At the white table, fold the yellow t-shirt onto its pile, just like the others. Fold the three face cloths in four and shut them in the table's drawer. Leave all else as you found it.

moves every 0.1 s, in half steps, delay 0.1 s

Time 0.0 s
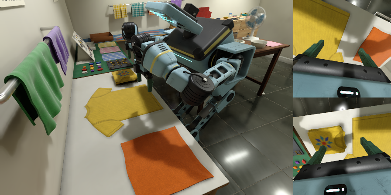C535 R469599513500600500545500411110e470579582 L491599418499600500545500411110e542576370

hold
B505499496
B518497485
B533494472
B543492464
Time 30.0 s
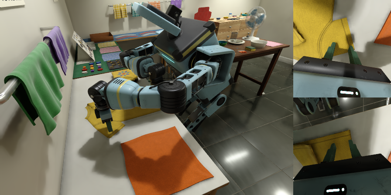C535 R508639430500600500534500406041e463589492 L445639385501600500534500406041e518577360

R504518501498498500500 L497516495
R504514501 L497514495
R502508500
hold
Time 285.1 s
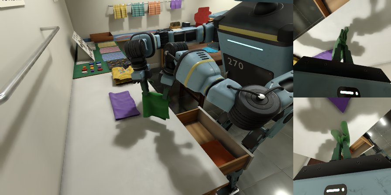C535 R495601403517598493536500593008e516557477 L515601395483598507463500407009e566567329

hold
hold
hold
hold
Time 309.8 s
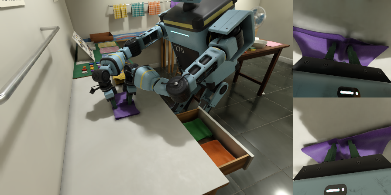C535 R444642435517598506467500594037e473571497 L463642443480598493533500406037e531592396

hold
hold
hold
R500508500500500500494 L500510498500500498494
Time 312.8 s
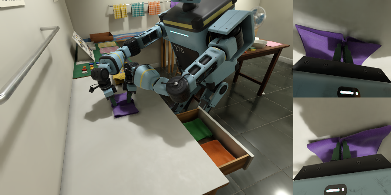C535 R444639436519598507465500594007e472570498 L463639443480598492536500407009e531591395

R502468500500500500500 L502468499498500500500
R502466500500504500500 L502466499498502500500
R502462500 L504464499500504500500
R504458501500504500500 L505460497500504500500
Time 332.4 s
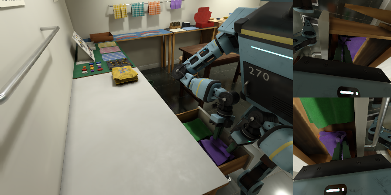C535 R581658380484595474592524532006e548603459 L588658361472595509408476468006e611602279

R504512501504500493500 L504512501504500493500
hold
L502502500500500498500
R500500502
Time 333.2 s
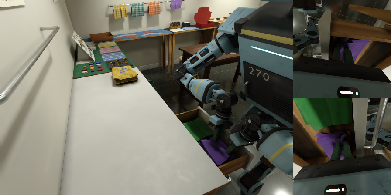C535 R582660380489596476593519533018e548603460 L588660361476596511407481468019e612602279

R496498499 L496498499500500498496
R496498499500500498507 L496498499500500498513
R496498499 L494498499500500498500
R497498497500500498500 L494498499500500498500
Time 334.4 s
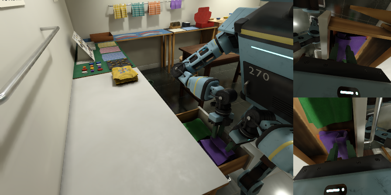C535 R581654380493597478593515533025e546601459 L588654361480597512407485468023e610600278

R498460501503500495503 L499460498501500494500
R495460503503502495505 L498458493499500494500
R490458506503502495500 L495458488499500494500
R488460507505500497500 L495462486499500494503
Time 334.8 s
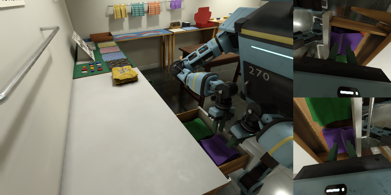C535 R580645381496598480594511532029e543598458 L587645360484598513406489467027e607596277

R486466507505500497500e481474495 L496468485497500495500
R486472507505500497500e482476498 L495472486497500495500
R488476507505500497500e488482499 L495474486
R490480506504500499505 L495480488499500496500
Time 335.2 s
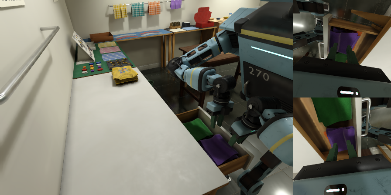C535 R577638383498599484594507533029e539592458 L586637357488599511406492467030e604591274

R493488502 L498488493
L499496498500500500504
R500500500500500500497
hold
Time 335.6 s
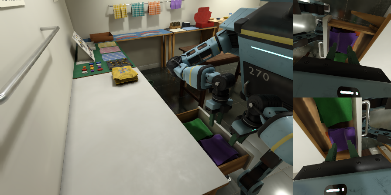C535 R576636383498599485594507533034e539591458 L586636356489599511406493467034e604590274

L500500500500500500497
hold
hold
R513502507502500499497 L502496492498500500500
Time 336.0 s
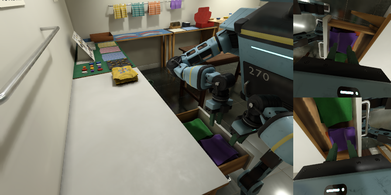C535 R576636383498599485594507533031e539591458 L586636356489599511406493467031e604590274

R523502516504500499494 L504492483498500500504
R528502519505500497500 L506488475498500500500
R529504517507500498497 L504488474498500500506
R531508518507500498500 L502488474
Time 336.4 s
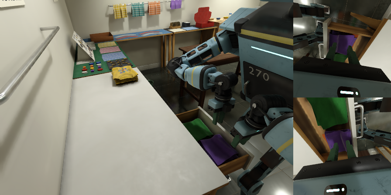C535 R581636386500599488594504533022e539592458 L587634352489599510406493467037e605588271

R533510518506500499496 L503488472496500501503
R535510519507500498500 L501486471
R537512519507500498496 L499484471496500499503
R536516521507500498500 L499484469e513472479
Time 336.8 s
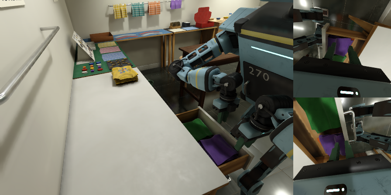C535 R588638390501600493594501533014e541596455 L587631346489599508406492467043e608585267

R537518519506500499496 L497482470496500499503
R535524517506500501500 L495482470496498501500
R535530517506500501500 L493482469496498501503
R533536516 L491480471496500501500
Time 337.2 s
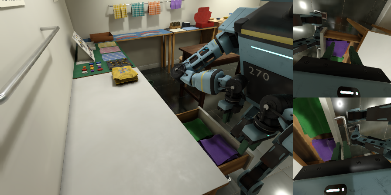C535 R596643394501600497594500533009e545600453 L586627339489599505406491467049e611579262

R532540514504500501500 L489480471496500501503
R530540513504500501500 L486482472496500501500
R526538510502500500491 L484482472494500501503
R524538510 L482482473494500501500
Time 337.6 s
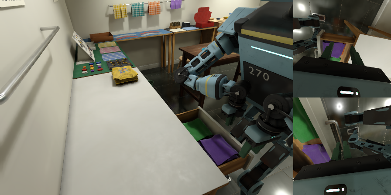C535 R603651397500600500594500533009e549606453 L583623333488599502406489467055e614575259

R521538507500500500500 L481484475496500501500
R513538505 L481484477496498501500
R508536502e505504503 L482484479496498501504
R502534500 L482486481
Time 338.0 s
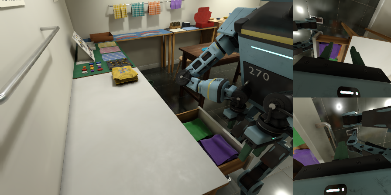C535 R606660398500600500594500533000e553609454 L579619328487599498406487467059e615571257

R500532500 L482488481498500500500
R500530502 L481488483496500501500
R500528500 L483488486
R500518500 L490492491
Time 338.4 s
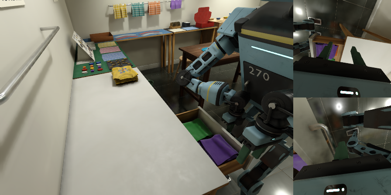C535 R607667398500600500594500533000e554610456 L575616324487599495406486467059e615568256

L497498497500500500505
hold
hold
L500500500500500500497
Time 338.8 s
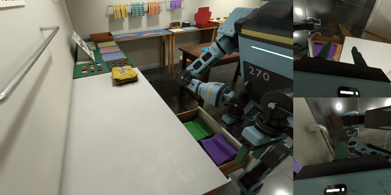C535 R607668398500600500594500533000e555610456 L574616323487599496406486467064e615568256

hold
hold
R498498500500500502500
R494498499
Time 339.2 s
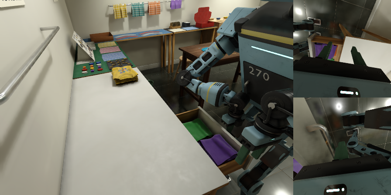C535 R606668398500600500594500533000e555610456 L574616323487599496406486467061e615568256

R493500496500500502500
R493500496
R492500498499500504500
R490500498
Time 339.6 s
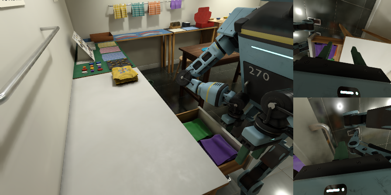C535 R605668398498600499594502533000e554610456 L574616323487599496406486467061e615568256

R488500497499500504500
R487500495499500506500
R485502494499500506500
R479502493499502506500
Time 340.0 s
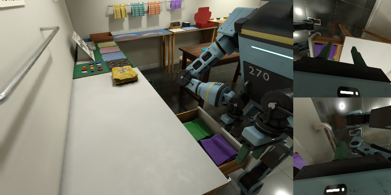C535 R603668397495600499594505533000e554610455 L574616323487599496406486467061e615568256

R475502492498502508500
R475502492496500509500
R473502491496500509500
R471502491498500510500
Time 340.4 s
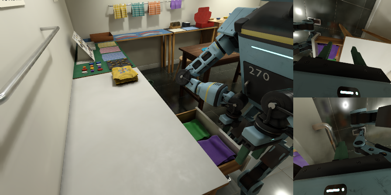C535 R598668395489599496594511533000e553609455 L574616323487599496406486467061e615568256

R467502490498502510500
R467502490498502510500e489490495
R464504489497500512500e487488495
R464504489495500511500
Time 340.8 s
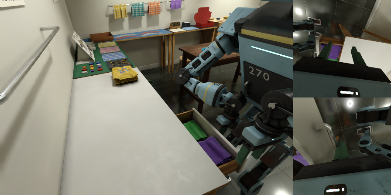C535 R593668393484598495593517532000e551607455 L574616323487599496406486467061e615568256

R464502489495500511500
R464502489497500512500
R462502489497502512500
R462502487495502513500
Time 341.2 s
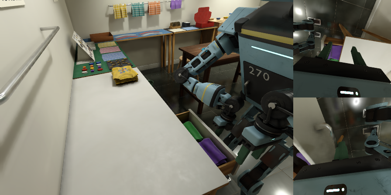C535 R586669391476597492591525532000e550606454 L574616323487599496406486467061e615568256

R462502487495500513500
R464502489497500512500
R465502490497500512500
R465502490497500512500e491490494
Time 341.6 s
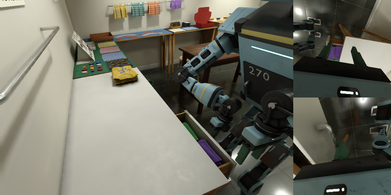C535 R579669389468594489589534531000e549604454 L574616323487599496406486467061e615568256

R467502490498502510500e489490493
R469500491496502509500
R473500491496500509500
R473500491498500508500
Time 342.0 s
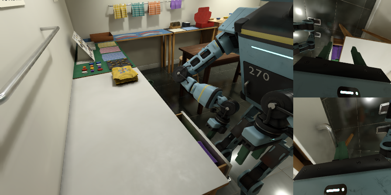C535 R573669386461591486586542530000e547603453 L574616323487599496406486467061e615568256

R475500492498500508500
R477500492498502508500
R481500495499502506500
R483500496497500505500
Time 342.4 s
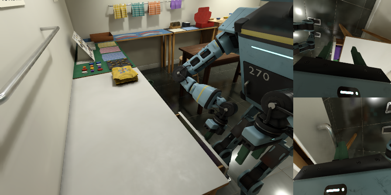C535 R568669385456589485584546529000e546602453 L574616323487599496406486467061e615568256

R484502496
R486502497499500504500
R486500497
R488500497499502504500
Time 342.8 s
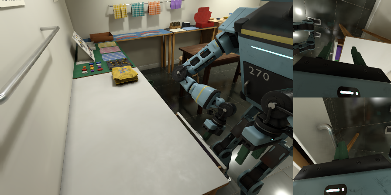C535 R566669384454588484583548529000e546602453 L574616323487599496406486467061e615568256

R488500497
R492500498
R492500498500500502500
hold
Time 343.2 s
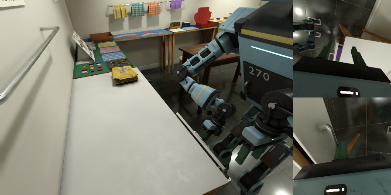C535 R565669384453587484582549528000e546602453 L574616323487599496406486467061e615568256

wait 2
R496500499
R492500498
R488500497500502502500
R486500497
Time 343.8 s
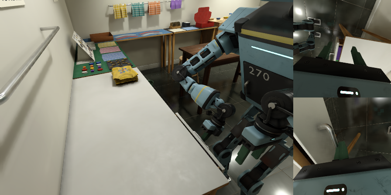C535 R564669383453587484582550529000e546602453 L574616323487599496406486467061e615568256

R486500497500500502500
R488500497500500502500
R488500497
R488500497
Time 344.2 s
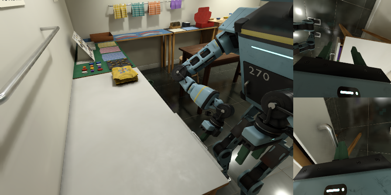C535 R562669383452586483581551528000e545601453 L574616323487599496406486467061e615568256

R486500497500500502500
R486500499
R488500499500502502500
R488500499500502502500
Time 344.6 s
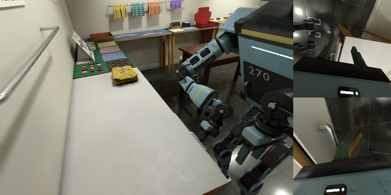C535 R560669382451586483581552528000e545601453 L574616323487599496406486467061e615568256

R488500497e495494497
R486500497500500502500e495492497
R488500497e497494497
R488500497500500502500
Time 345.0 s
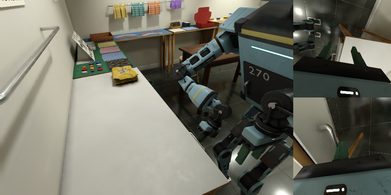C535 R558669381450585483580553528000e544599452 L574616323487599496406486467061e615568256

R488500497
R488500497500500502500
R488500499
R488500499500502502500
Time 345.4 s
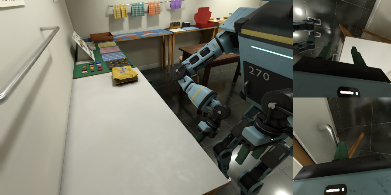C535 R557669381450585482580553528000e544599452 L574616323487599496406486467061e615568256

R486500499499502504500
R486500497
R488500497
R488500497
